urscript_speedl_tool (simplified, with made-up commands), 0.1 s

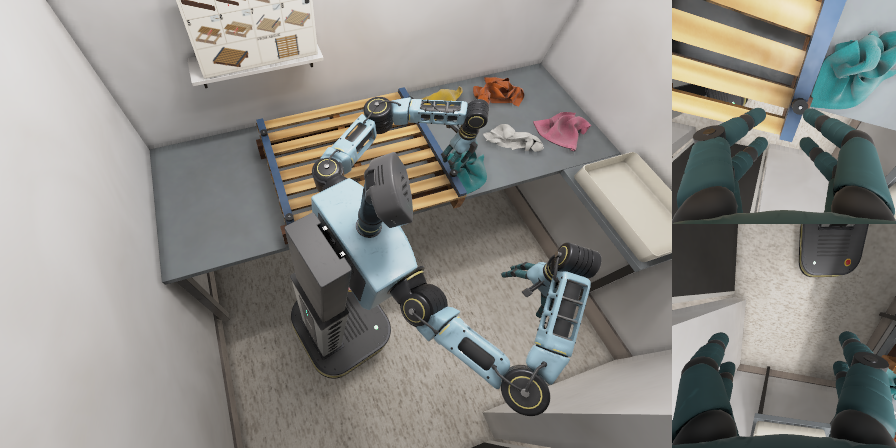R 547 930 294, 0 100 0, -52 0 85, 112, tips 19 -66 131, 19 66 131, -19 66 131, -19 -66 131. L 450 999 805, 1 100 0, 84 -1 55, 38, tips 18 28 131, 19 -27 131, -19 -27 131, -19 26 131. Base. Camera 1245, 2 88 47, 100 -2 0

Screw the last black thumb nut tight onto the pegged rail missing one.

right: speedl(in_tool([0.003, 0.002, -0.002, 0.00, 0.00, 0.00]), a=5)
right: rq_move(0)
right: set_thumb([0.000, 0.000, 0.000])
right: set_index([0.000, 0.000, 0.000])
right: set_middle([0.000, 0.000, 0.000])
right: set_ring([0.000, 0.000, 0.000])
left: speedl(in_tool([0.023, -0.120, -0.018, 0.00, 0.00, 0.00]), a=5)
left: rq_move(119)
left: set_thumb([0.000, 0.000, 0.000])
left: set_index([0.000, 0.000, 0.000])
left: set_middle([0.000, 0.000, 0.000])
left: set_ring([0.000, 0.000, 0.000])
set_base([0.000, 0.000, 0.00])
